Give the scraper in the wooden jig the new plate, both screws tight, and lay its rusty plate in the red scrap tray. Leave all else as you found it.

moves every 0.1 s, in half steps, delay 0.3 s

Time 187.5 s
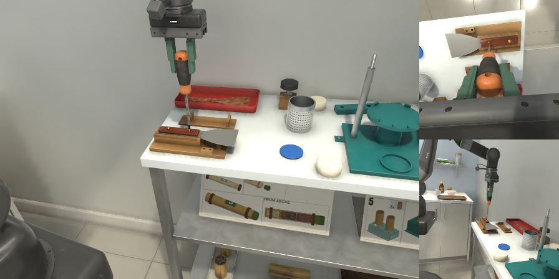C535 R482572417500600500402500520031e428472354

R496498497500392500500
R496498497500386500500
R496500497500384500500
R497500495500384500500
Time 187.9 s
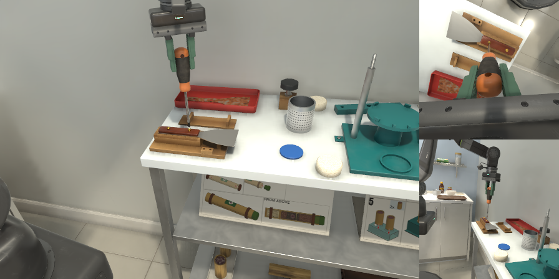C535 R482572417500600500406500466031e428472354

R497498495500384500500
R499498496500384500500
R499498496500384500500
R499498496500384500500
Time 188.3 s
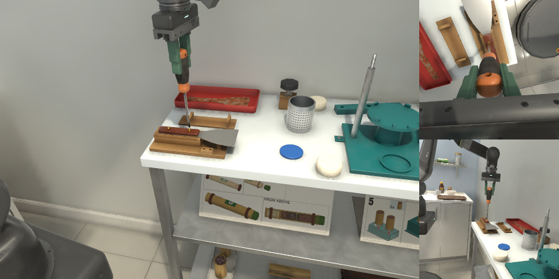C535 R481572417500600500466500406031e428472353

R499498496500386500500
R501500496500386500500
R501500496500384500500
R500498498500384500500
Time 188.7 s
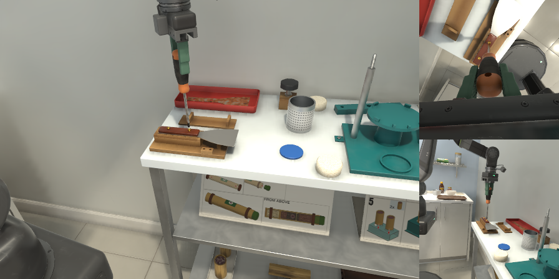C535 R481572416500600500550500413031e428471353

R500498498500384498500
R502500498500384498500
R502500498500384500500
R502498498500384500500
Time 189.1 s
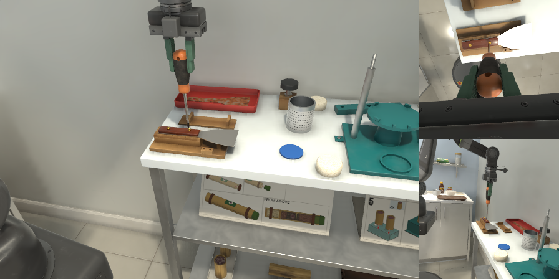C535 R482572416499600500598501482031e428471353

R500498498500384500500
R500500500500384500500
R500500500500392500500
R500506500500432498500
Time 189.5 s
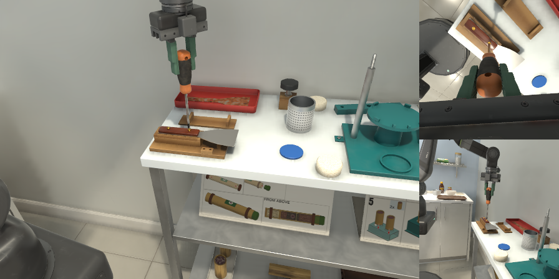C535 R483572416499600500577500564031e428472353

R498510498500484498500
R496508497500544500500
R497502495500592500500
R497502495500612500500
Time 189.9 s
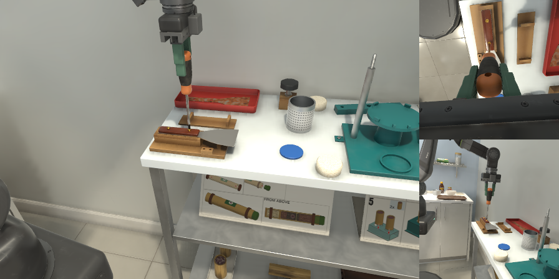C535 R483573416500600500525500597031e429472354

R496502497500616500500
R496500497500616502500
R496496497500616502500
R496496499500616500500
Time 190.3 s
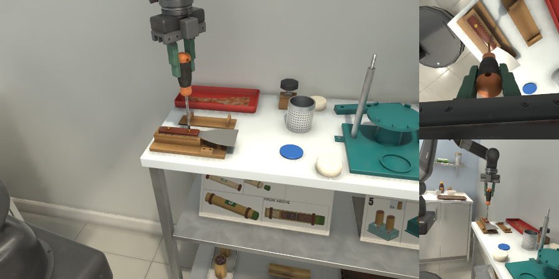C535 R482574416500600500579500561031e429472354

R496496499500616500500
R496500499500614500500
R496502499502614500500
R496502499500614500500
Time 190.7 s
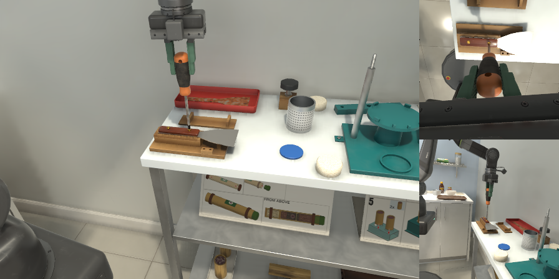C535 R482573416500600500598500479031e428472354

R498502502500616500500
R498502502500616500500
R498502500500614500500
R500502500500614500500
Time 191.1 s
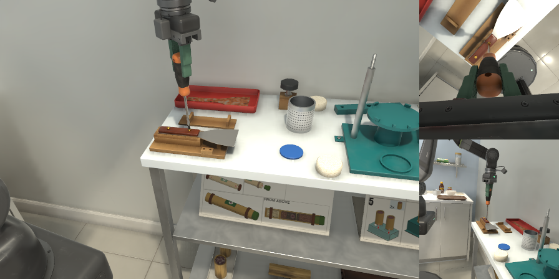C535 R481574416500600500548500412031e428472354

R500502500500616500500
R500502500500616500500
R500502500500614500500
R500502500500614500500
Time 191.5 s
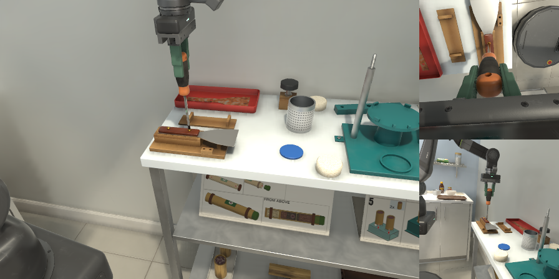C535 R482574417500600500464500407031e428472354

R500502498500616500500
R500502498500616500500
R500502498500608500500
R500502498500566500500
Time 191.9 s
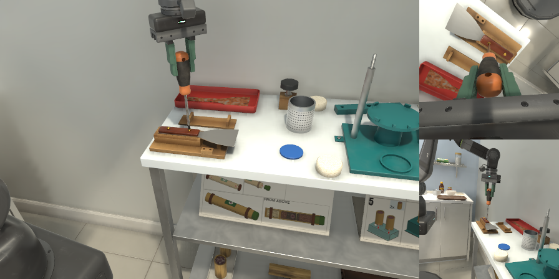C535 R482574417500600500406500467031e429472355

R500502498500524500500
R498502498
hold
R498500498500496500500
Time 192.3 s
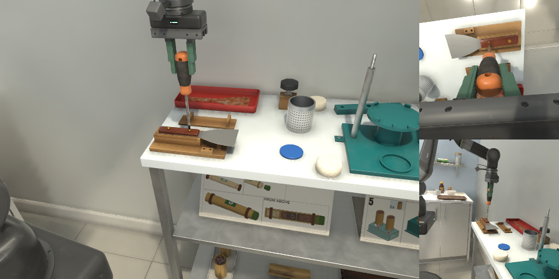C535 R482574417500600500404500528031e429472355

R498492498500486500500
R498484498500474500500
R498484498500452500500
R496494499500430500500
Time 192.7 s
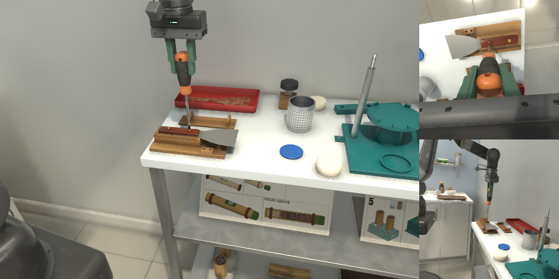C535 R482574417500600500404500528031e429472355

R496500499500408500500
R496500497500392500500
R496498497500386500500
R496498497500384500500
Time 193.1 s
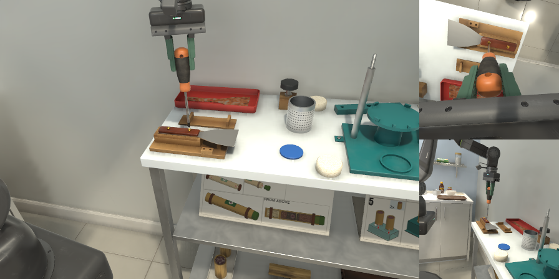C535 R482572417500600500401500486031e428472354

R497498495500384500500
R497500495500384500500
R499500496500384500500
R499498496500384500500
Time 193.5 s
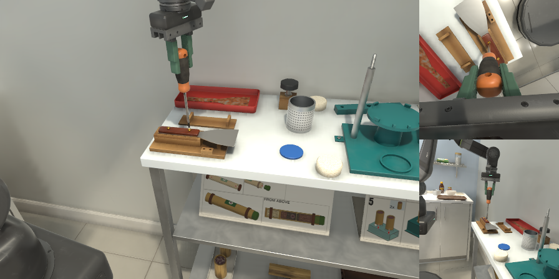C535 R482572417500600500446500416031e428472354

R499498496500384500500
R499498496500384500500
R501498496500384500500
R501498496500384500500
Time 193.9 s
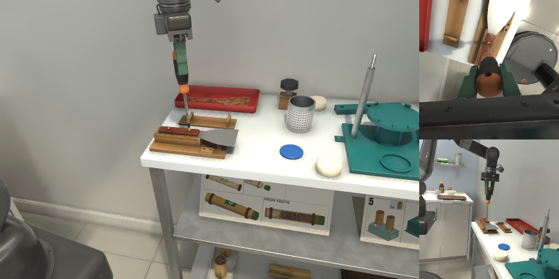C535 R481572416500600500530500405031e428471353

R502500498500386500500
R502500498500386500500
R500500498500384500500
R500498498500384498500
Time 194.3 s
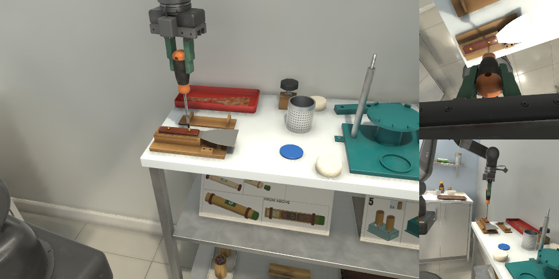C535 R482572416500600500592500462031e428471353

R500498498500384498500
R500498500500384500500
R500500500500384500500
R502500500500392500500
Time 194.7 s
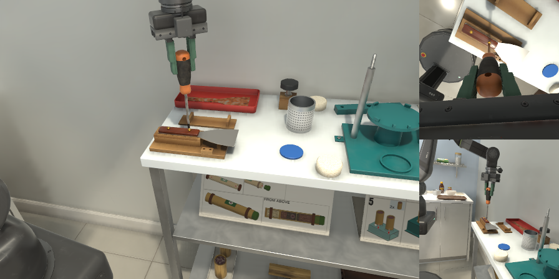C535 R482572416500600500589500546031e428472353

R500506498500432500500
R498510498500484500500
R498508498500544500500
R497502495500592500500
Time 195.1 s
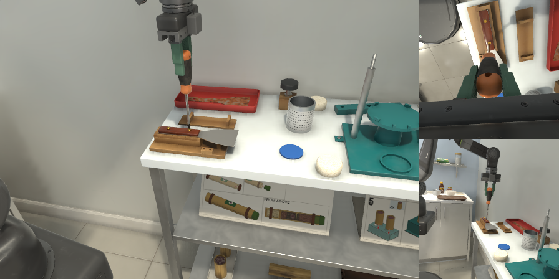C535 R483573416500600500528500596031e429472354

R497502495500612500500
R496502497500616500500
R496500497500618502500
R496496497500618500500
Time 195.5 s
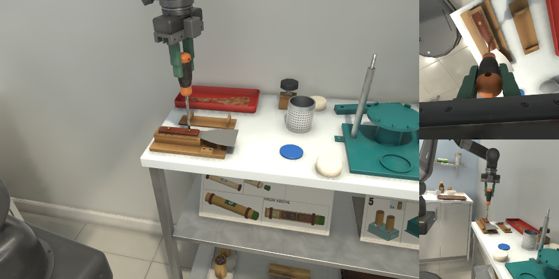C535 R482574416500600500564500577031e429472354

R496496499500616500500
R496496499500614500500
R496500499500614500500
R496502499502614500500
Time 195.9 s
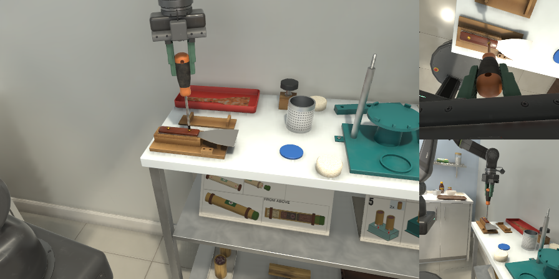C535 R482574416500600500600500500031e428472354

R496502499502614500500
R498502502500616500500
R498502502500616500500
R500502502500614500500
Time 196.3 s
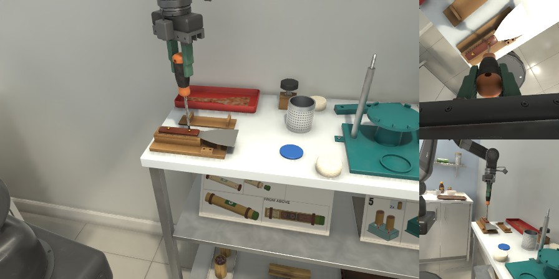C535 R482574416500600500565500424031e428472354

R500502500500614500500
R500502500500616500500
R500502500500616500500
R500502500500614500500
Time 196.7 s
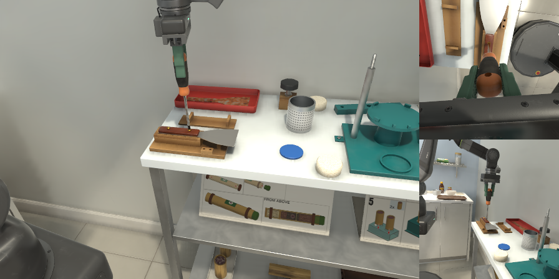C535 R481574417500600500485500401031e428472354

R500502498500614500500
R500502498500616500500
R500502498500616500500
R500502498500608500500
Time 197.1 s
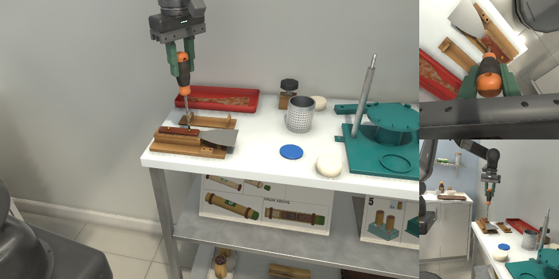C535 R482574417500600500415500448031e429472355

R500502498500566500500
R500502498500524500500
hold
R498502498
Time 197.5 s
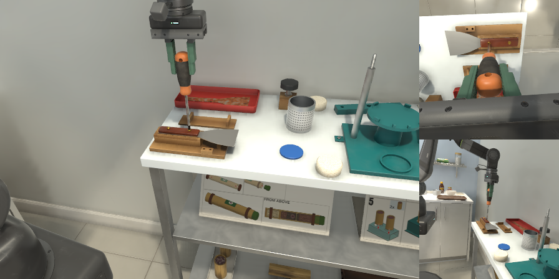C535 R482574417500600500403500525031e429472355

R498502498498496500500
R498502498498486500500
R498500498500478500500
R498492498500484500500
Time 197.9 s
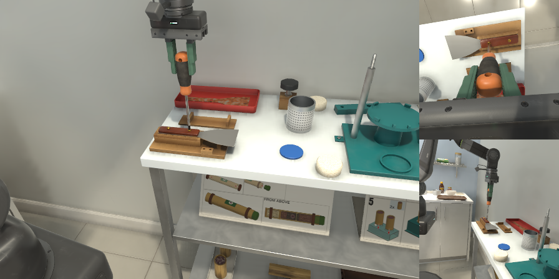C535 R482574417500600500404500529031e429472355

R498484498500488500500
R498486498500466500500
R496494497500434500500
R496498499500408500500
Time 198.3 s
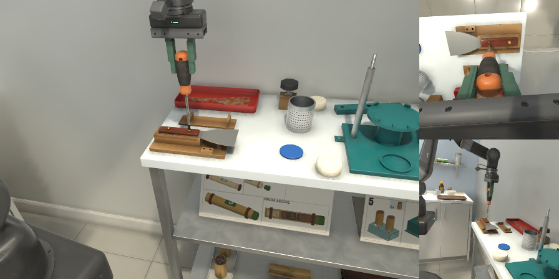C535 R482573417500600500402500519031e429472354

R496498499500392500500
R496498497500386500500
R497500495500386500500
R497500495500386500500
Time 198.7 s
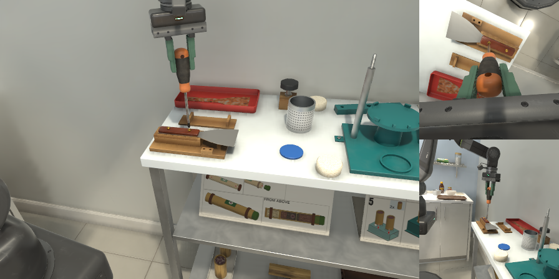C535 R482572417500600500406500465031e428472354

R496498497500384500500
R498498498500384500500
R499498496500384500500
R499500496500384500500
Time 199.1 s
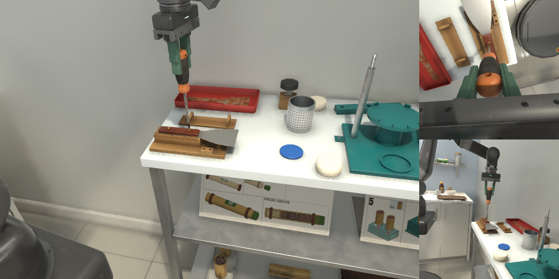C535 R481572417500600500465500406031e428472354

R499500496500384500500
R501498496500384500500
R501498496500384500500
R501498496500384500500
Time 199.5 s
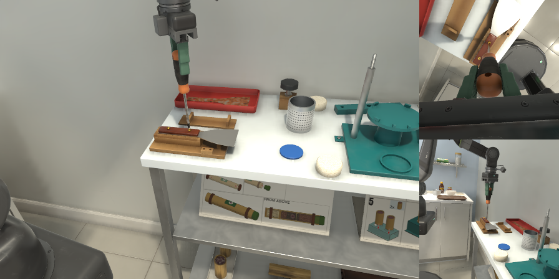C535 R481572416500600500550500413031e428471353

R501500496500384500500
R502500498500384500500
R502498498500384500500
R502498500500384498500
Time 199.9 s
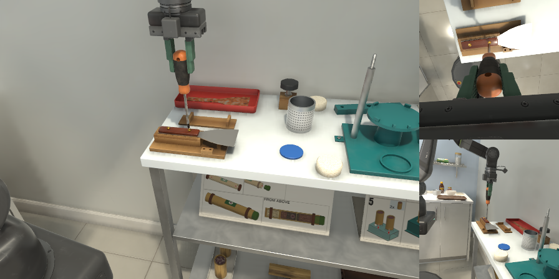C535 R482572416500600500598500483031e428471353

R500500500500384498500
R500500500500384500500
R500500500500392500500
R500504498500434500500
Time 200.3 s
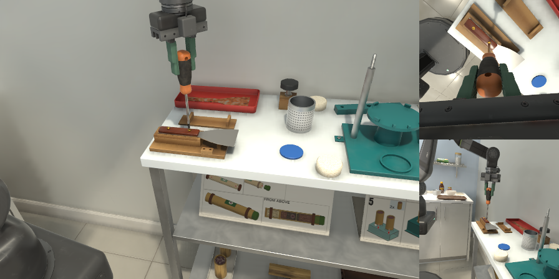C535 R482572416500600500577500564031e428472353

R498510498500484500500
R498508498502544500500
R497504495500592500500
R496502497500612500500
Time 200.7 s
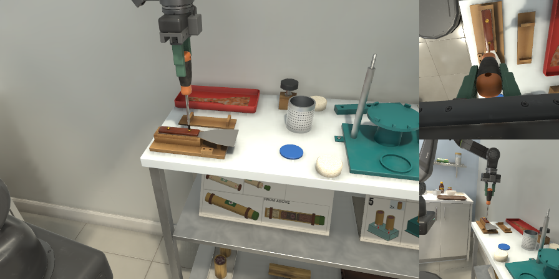C535 R483573416500600500525500597031e429472354

R496502497500616502500
R496500497500616502500
R496496497500618500500
R494496499500618500500
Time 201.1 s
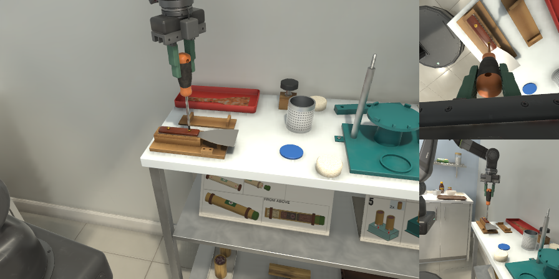C535 R482574416500600500579500561031e429472354

R496496499500614500500
R496500499500614500500
R496504499500614500500
R496502499502614500500
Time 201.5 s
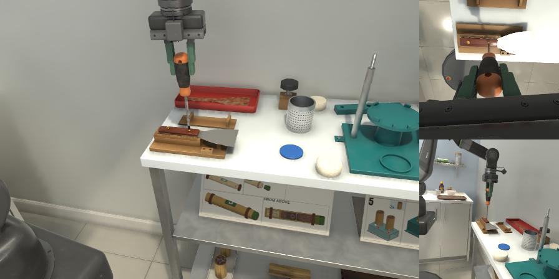C535 R482574416500600500598500478031e428472354

R498502500502614500500
R498502502500616500500
R500502502500616500500
R500502500500614500500
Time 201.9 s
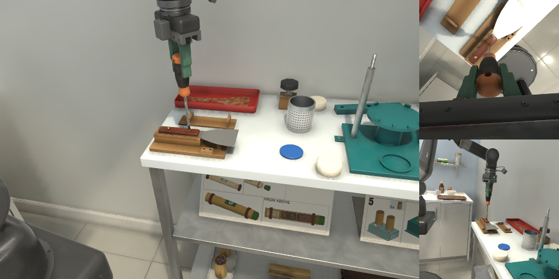C535 R481574416500600500548500412031e428472354

R500502500500614500500
R500502500500616500500
R500502500500616500500
R500502500500614500500
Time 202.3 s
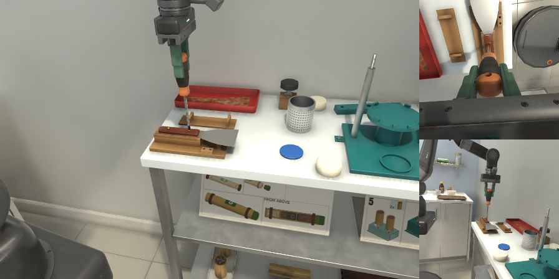C535 R482574417500600500464500407031e428472354

R500502498500614500500
R500502498500616500500
R500502498500608500500
R500502498500568500500
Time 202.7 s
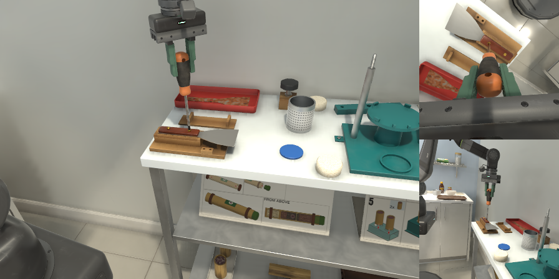C535 R482574417500600500406500467031e429472355

hold
hold
hold
R498502498498488500500
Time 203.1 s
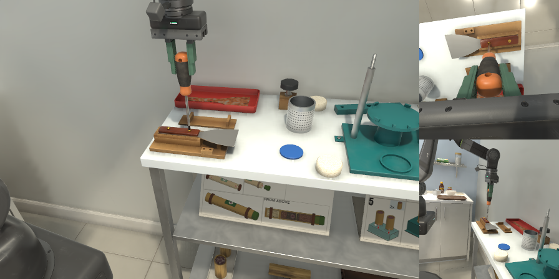C535 R482574417500600500404500529031e429472355

R498500498498478500500
R498492498500482500500
R498484498500488500500
R498484498500466500500
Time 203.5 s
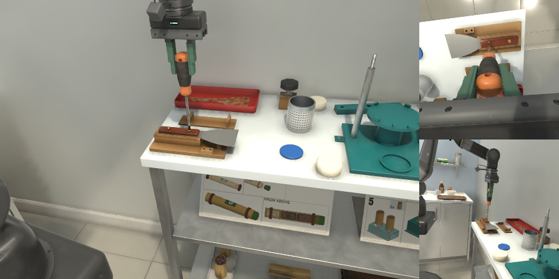C535 R482574417500600500403500524031e429472355

R496494499500434500500
R496500499500408500500
R496500497500392500500
R496498497500386500500
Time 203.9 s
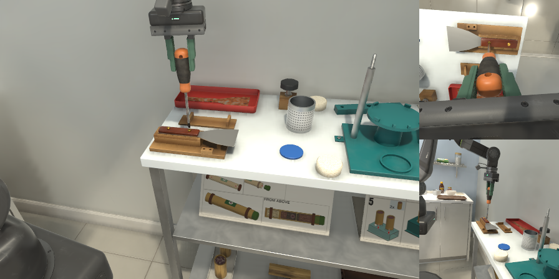C535 R482572417500600500400500502031e428472354

R496498497500386500500
R497498495500384500500
R499498496500384500500
R499498496500384500500
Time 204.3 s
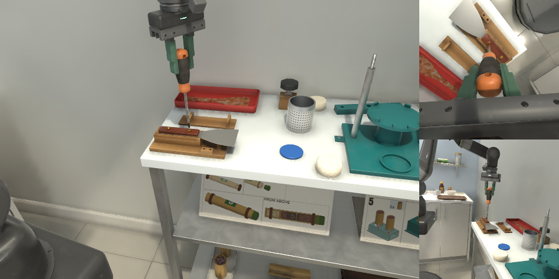C535 R482572417500600500429500429031e428472354

R499500496500384500500
R499500496500384500500
R499498496500384500500
R501498496500384500500
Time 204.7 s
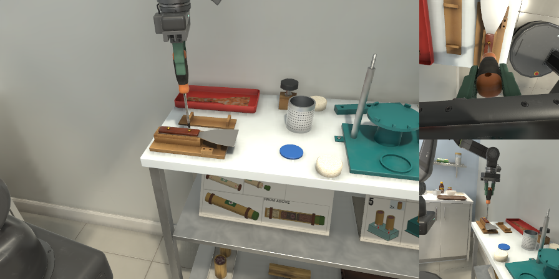C535 R481572416500600500509500400031e428472353

R501500496500386500500
R500500498500386500500
R500498498500384500500
R502498498500384498500
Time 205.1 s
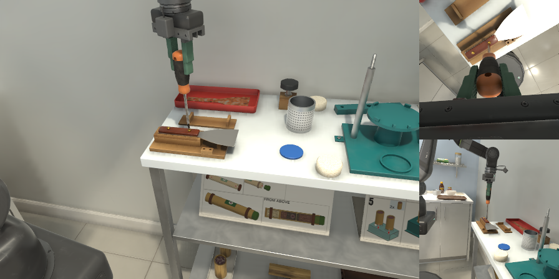C535 R482572416500600500582500443031e428471353

R502500498500384498500
R500500498500384500500
R500498498500384500500
R500498500500384500500
